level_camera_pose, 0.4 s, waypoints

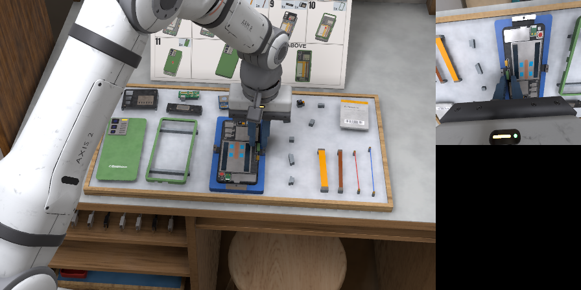R 67 871 853, 0 100 0, -100 0 8, 11. Base. Camera 912, -1 72 69, 100 1 0
R517718463500600500400500508011 B500500500

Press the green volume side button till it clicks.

R517717463499600500400499508000 B499500500
